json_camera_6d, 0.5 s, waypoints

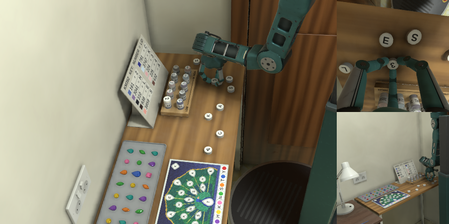R 181 -127 1780, 9 67 74, -57 64 -52, 22, tips 0 -20 152, 17 10 152, -17 10 152. Base. Camera 1258, -9 -67 -74
{"arm": {"position": [0.181, -0.127, 1.780], "rotation": [0.819, 0.371, -0.439, -0.567, 0.641, -0.517], "gripper": 0.022, "thumb": [0.000, -0.020, 0.152], "index": [0.017, 0.010, 0.152], "middle": [-0.017, 0.010, 0.152]}, "base": [0.000, 0.000, 0.000]}

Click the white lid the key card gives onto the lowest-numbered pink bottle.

{"arm": {"position": [0.145, -0.157, 1.724], "rotation": [0.823, 0.366, -0.433, -0.560, 0.645, -0.520], "gripper": 0.007, "thumb": [0.000, -0.009, 0.148], "index": [0.004, 0.002, 0.145], "middle": [-0.005, 0.003, 0.146]}, "base": [0.000, 0.000, 0.000]}
